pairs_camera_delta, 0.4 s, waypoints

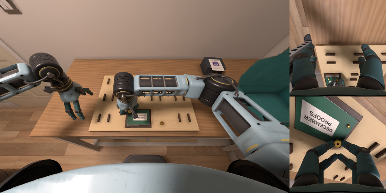R -85 61 538, -7 44 90, -87 41 -27, 12, tips 19 -14 131, 19 15 131, -19 6 128, -19 -6 128. L -292 38 493, 0 56 83, 1 -83 56, 112, tips 19 65 131, 19 -65 131, -19 -66 131, -19 65 131. Base. Head 0 56. Camera 540, 0 -56 -83

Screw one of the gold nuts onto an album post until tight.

R: position x=+0 y=+0 z=+0 rotation rx=+0.0 ry=+1.4 rz=+2.0 grip=-12 thumb thumb_x=+0 thumb_y=+5 thumb_z=-2 index index_x=+0 index_y=-10 index_z=-3 middle middle_x=+0 middle_y=-3 middle_z=-1 ring ring_x=+0 ring_y=+3 ring_z=-1 | L: rotation rx=+0.0 ry=-0.1 rz=+0.0 thumb thumb_x=+0 thumb_y=+0 thumb_z=+0 index index_x=+0 index_y=+0 index_z=+0 middle middle_x=+0 middle_y=-1 middle_z=+0 ring ring_x=+0 ring_y=+0 ring_z=+0 | base forward=+0 left=+0 turn_left=+0.0
